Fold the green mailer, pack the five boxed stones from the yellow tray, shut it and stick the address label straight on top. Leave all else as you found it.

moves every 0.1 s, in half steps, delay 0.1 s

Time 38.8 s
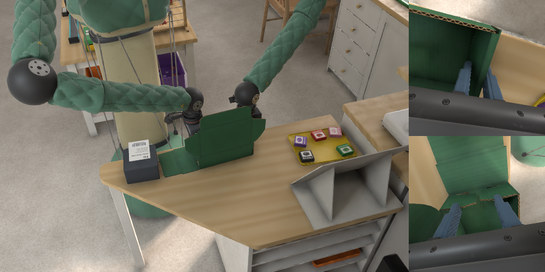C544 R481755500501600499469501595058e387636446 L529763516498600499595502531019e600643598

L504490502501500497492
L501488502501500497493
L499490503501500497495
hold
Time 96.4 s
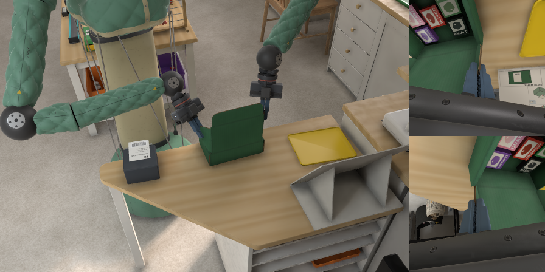C544 R490738495544577453573500569002e348696476 L544732510495591460599500486002e607625627

R515500512496552498500e576554551 L482500502496448501500
R512500511496546498500e569544548 L482500502496454501500
R506504513488534493500e549532535 L485504507486468497500
R501508516477520491500 L487506516477480494500
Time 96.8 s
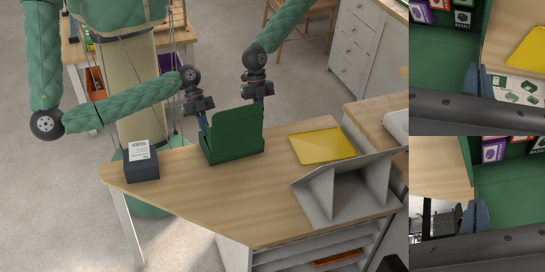C544 R493739498524575438593500536002e363708487 L541733511511590458597500525002e606631624

R498512518466510489500 L488512525466490491500
R494516520460502486500 L488516529459496488500
R493522519454500484500e513506508 L488522529454500484500
R492522517455500486500e518504505 L489524526457500485500
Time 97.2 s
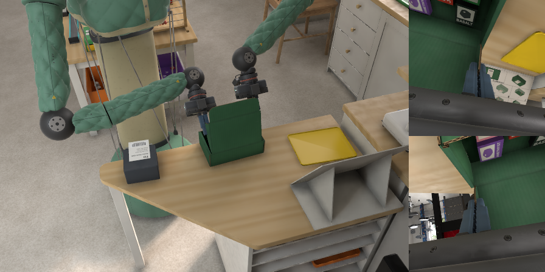C544 R493742501523557421596499528002e366711491 L539735514521577440594501534002e604639632

R494520513458500487500e518506510 L491522523461500487500
R495518510464500488500e510516522 L491522520466502489500
R497510507477500491500e504516521 L493514514478502493500
R496502505491500497500
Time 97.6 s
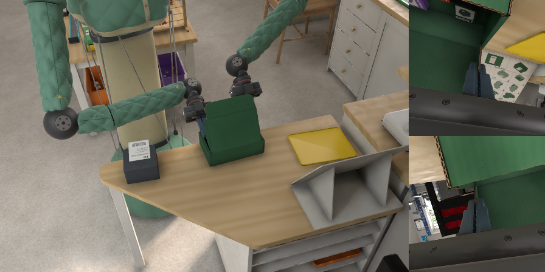C544 R492746504527530409596498528002e368713494 L538740519527554420594502533002e601647639

hold
L497498499
hold
hold
R500496500
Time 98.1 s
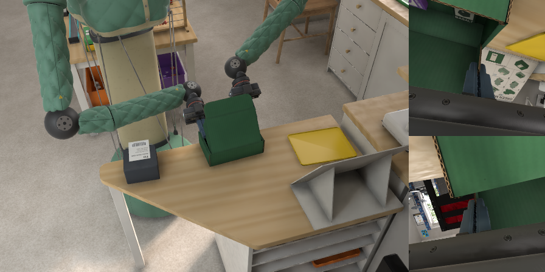C544 R492747504527526407596498528002e368714495 L537740520527551418594502533002e600649639

R499496498
R499496498
hold
hold
L497498499500500500524
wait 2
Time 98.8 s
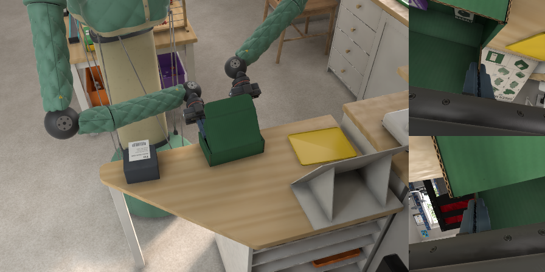C544 R492747504528526408596498528002e368714495 L538740520527551419594502533002e600649639

hold
L498498501
hold
hold
hold
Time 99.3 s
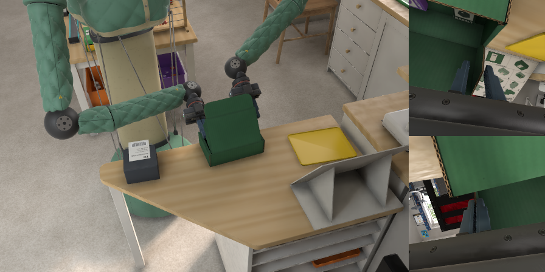C544 R492747504528526408596498528002e368714495 L538741520527551419594502533026e600649639

L497496502
L494488513
L493478526
L491464542502502499500
L496452553507504496500
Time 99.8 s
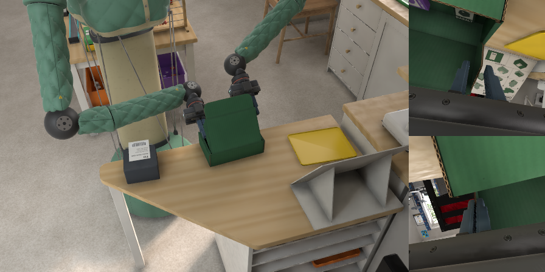C544 R492747504528526408596498528002e368714495 L537738523527551419594502533026e601648642

L508444549522514486500e512432545
L524442537539526475500e515416541
L534440523547534469500e513412535
L531442515548538471500
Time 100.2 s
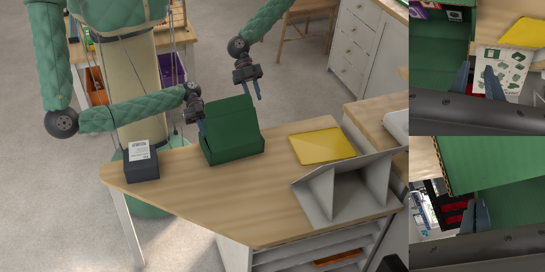C544 R492747504528526408596498528002e368714495 L539728532525560424597489523026e603635651

L523440502549542473500
L507442486549546476530
L490446466548548478500
L475450450547550481500
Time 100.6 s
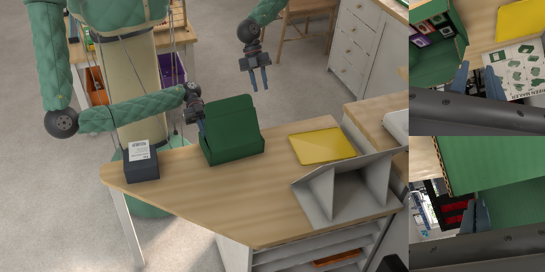C544 R492747504528526408596498528002e368714495 L544716532518581444592467481039e604622654

L464456445545552485500
L460462445545554488500e513482377
L450474449542556492500e507478364
L442486452542556494500e500484357
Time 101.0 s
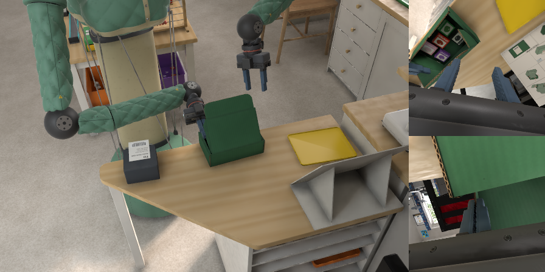C544 R492747504528526408596498528002e368714495 L538709522511593464577469444056e607619634

L434496457541558497500
L433500460539556501500
L444506469529546505500
L455514479523536506500
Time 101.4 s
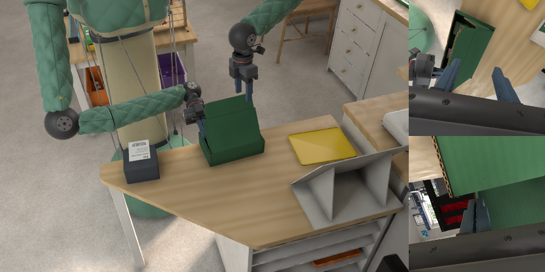C544 R492747504528526408596498528002e368714495 L525708511503600492542492410056e606616606

L473530496512520504500
L484542508
L489538519500502500500e496520493
L491526523e499508498
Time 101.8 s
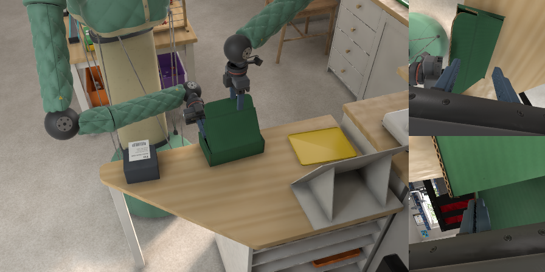C544 R492747504528526408596498528002e368714495 L520715511499600500531500405056e604619596

L491520523e499510503
L489526524e501514504
L491534523e498518501
L493538519e497520499
